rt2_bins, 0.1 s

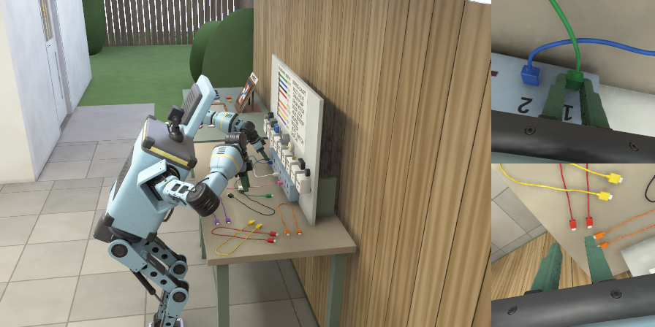R 405 -322 252, 20 -6 -98, 30 95 1, 30. L 628 405 63, 52 1 -85, -1 100 0, 19. Base. Camera 134 -2100 1160, 14 90 -41, 99 -15 0

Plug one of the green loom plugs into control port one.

0 128 128 128 128 128 128 186 132 128 129 128 128 128 255 128 128 128
